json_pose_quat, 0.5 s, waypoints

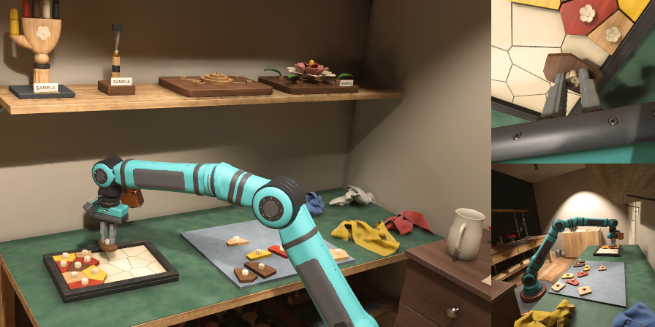R 853 447 84, 0 0 -100, 81 58 0, 17. Camera -677 1107 896, 76 -58 -30, -58 -81 10
{"arm": {"position": [0.853, 0.447, 0.084], "rotation": [0.000, 0.457, 0.889, -0.001], "gripper": 0.017}}

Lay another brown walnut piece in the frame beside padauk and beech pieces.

{"arm": {"position": [0.865, 0.468, 0.061], "rotation": [0.000, 0.485, 0.875, -0.003], "gripper": 0.000}}
